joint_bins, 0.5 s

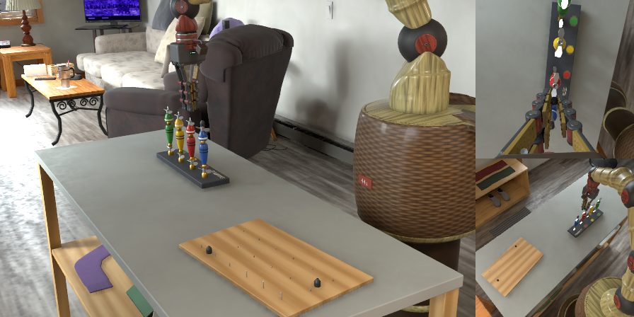R joints 30 24 26 76 1 55 45, 594 -326 226, -1 2 -100, -97 -24 0, 10. Torso joints 287. Base. Camera 1149 1339 628, -37 -88 -31, -92 39 -3

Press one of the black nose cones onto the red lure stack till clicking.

132 134 128 123 128 127 124 0 128 128 128 128
